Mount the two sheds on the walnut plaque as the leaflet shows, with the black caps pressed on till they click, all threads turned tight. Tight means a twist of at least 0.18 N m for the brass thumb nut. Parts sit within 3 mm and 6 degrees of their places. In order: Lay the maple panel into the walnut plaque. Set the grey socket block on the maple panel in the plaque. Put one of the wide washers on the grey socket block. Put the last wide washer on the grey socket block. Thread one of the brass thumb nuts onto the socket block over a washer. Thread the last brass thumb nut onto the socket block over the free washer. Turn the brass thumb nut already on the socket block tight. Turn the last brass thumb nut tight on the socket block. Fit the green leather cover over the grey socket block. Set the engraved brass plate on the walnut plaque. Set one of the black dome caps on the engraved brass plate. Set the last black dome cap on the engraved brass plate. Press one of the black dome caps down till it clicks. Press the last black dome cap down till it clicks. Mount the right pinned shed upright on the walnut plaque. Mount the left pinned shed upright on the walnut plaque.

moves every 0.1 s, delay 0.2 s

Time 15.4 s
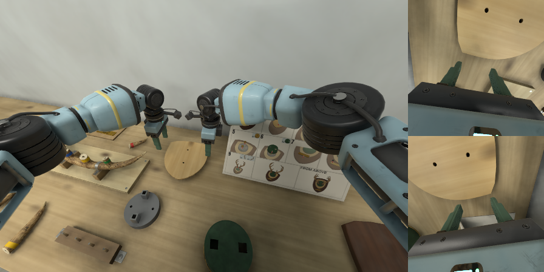C542 R504616357500600500517500599065e555540303 L453617365500600500483500401064e411554300 E500542

R500515499500501499500 L504513500
R498509500 L505509499
R496504501 L504504499
R496502501 L503501499
L503500500
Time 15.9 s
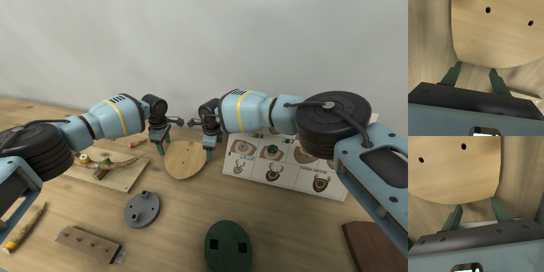C542 R505623357501600500518500598065e553543303 L455624364500600500483500401064e413557300 E500542

hold
hold
R497498500 L503498499
R497495500 L503495499
R497490500 L503489499
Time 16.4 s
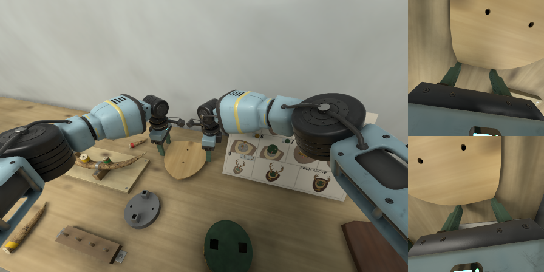C542 R504623357502600499518500598065e552543303 L455624364499600500483500401064e413557300 E500542

R497484498 L503484498
R496477495 L502477494
R495471491500500501500 L501472489e486483497
R494465486 L499465484500499499500e481479495
R493461481500500501500 L498461479e478479493
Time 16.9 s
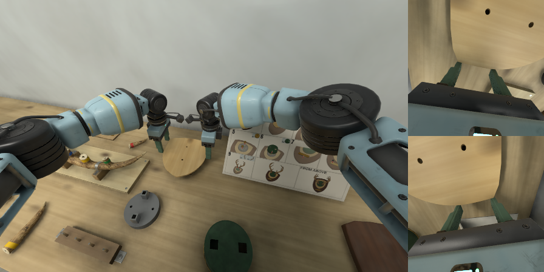C542 R504612354502600500517500599065e555537303 L454613361499600500483500401064e409552299 E500542

R492458477 L497458476e477479491
R491458476500499501500 L497458474499499499500
R492457477 L497457473
R492458476500499501500 L497458473499498499500
R493461479500499501500 L498461475
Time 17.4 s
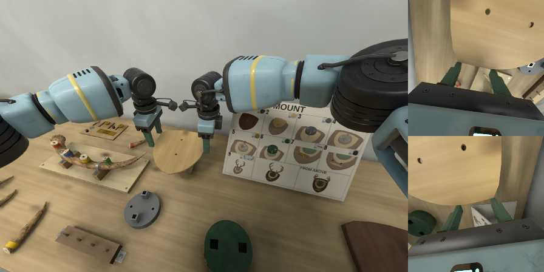C542 R501591343502600500515499599065e560521299 L451592349499600500485500401064e397541295 E500542

R493467482499498501500 L499467478500498499500
R494476487e502484493 L500476483e490488493
R495484491 L501484488499499499500e494491495
R497492496500500501500 L502492494e498496498
R497496499 Le500497499
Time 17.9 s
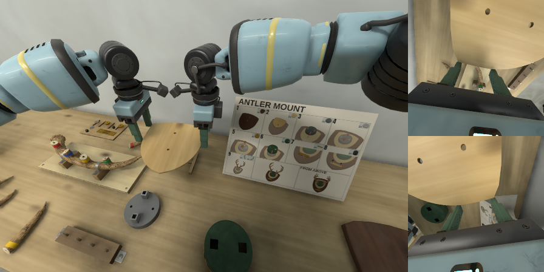C542 R499578335502600500513500599065e562511295 L449578340499600500488500401064e391534290 E500542

hold
hold
hold
R498499500 B499499498
B498497491
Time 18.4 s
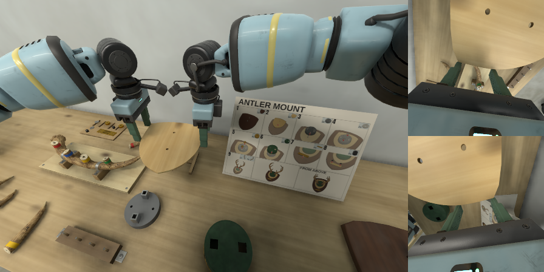C542 R499578335502600500512500599065e562511295 L449579340499600500488500401064e391534290 E500542

B496494480
B493490467
B490486455
B488483445
B486481437
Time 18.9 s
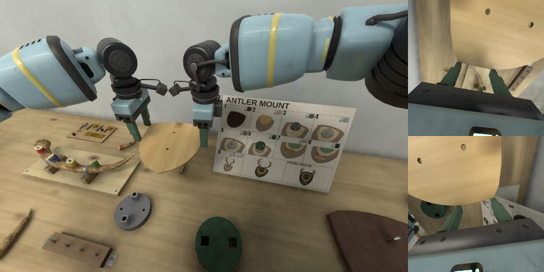C542 R499578335502600500512500599065e563511295 L449579340499600500488500401064e392534290 E500542

B485480431
B484478426
B483477422
B482477421
B483478423
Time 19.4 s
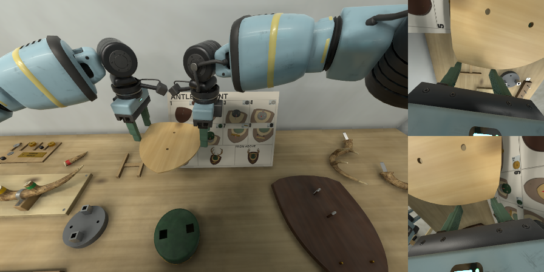C542 R499578335502600500512500599065e563511295 L449579340499600500488500401064e391534290 E500542

B484478426
B485479431
B486482438
B488484446
B491487456
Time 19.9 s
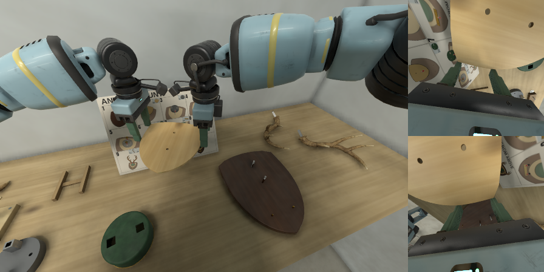C542 R499578335501600500512500599065e559511297 L449579340498600500488500401064e388534289 E500542

B494490468
B496494480
B498498492
hold
hold
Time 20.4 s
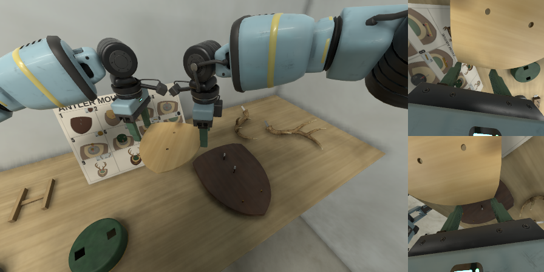C542 R499578335501600500512500599065e562511295 L449579340498600500488500401064e391534291 E500542

hold
L504499499
hold
hold
hold
